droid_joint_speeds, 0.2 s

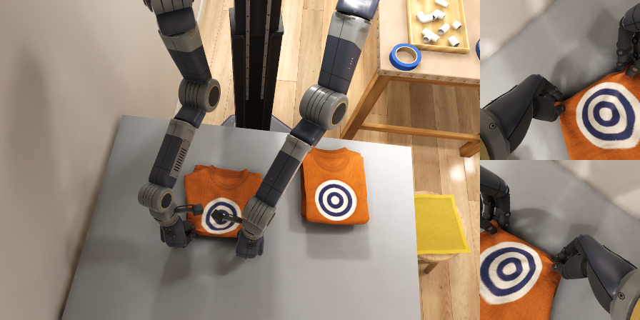R joints -13 19 41 63 4 -65 -15, 480 -250 804, -31 27 -91, 93 -13 -35, 0, tips 19 40 125, 22 55 127, 4 54 123, -12 46 122, -28 49 109. L joints -26 46 -27 21 20 -49 29, 514 -95 804, -40 -4 -92, -90 20 38, 0, tips 12 -40 123, 22 -55 127, 1 -56 126, -12 -47 122, -28 -49 109. Torso joints 744. Base. Camera 711 -102 1890, -39 2 -92, 7 100 -1

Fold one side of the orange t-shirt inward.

[0.02, 0.03, 0.00, -0.04, -0.02, 0.01, -0.01, 1.00, 0.000, 0.000, 0.000, 0.000, 0.000, 0.000, 0.000, 0.000, 0.000, 0.000, 0.000, 0.000, 0.000, 0.000, 0.000, -0.02, 0.04, 0.01, -0.09, 0.02, 0.03, -0.02, 1.00, 0.000, 0.000, 0.000, 0.000, 0.000, 0.000, 0.000, 0.000, 0.000, 0.000, 0.000, 0.000, 0.000, 0.000, 0.000, 0.000, 0.012, -0.005, 0.00]
